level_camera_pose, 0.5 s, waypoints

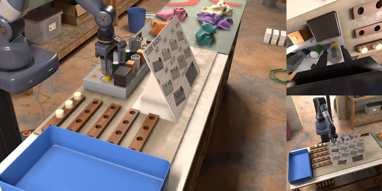R -124 631 1108, 0 100 0, -36 0 -93, 44. Base. Camera 750, 2 57 82, 100 -4 0
R469658527500600500464500407044 B500500500

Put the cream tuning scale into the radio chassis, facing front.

R469652527500600501464500407047
